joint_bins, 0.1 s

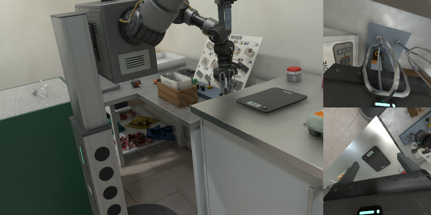R joints 152 37 -122 130 -66 42 -155, 381 -260 399, 0 0 -100, 46 89 0, 110. L joints 92 -11 -125 64 -56 17 -100, 556 -25 44, -1 -3 -100, -100 0 1, 25. Torso joints 775. Base. Camera -366 -1213 568, 40 84 -36, 88 -47 -12

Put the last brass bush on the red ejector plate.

128 128 128 128 128 128 128 255 128 128 128 127 128 128 128 57 128 128 128 128
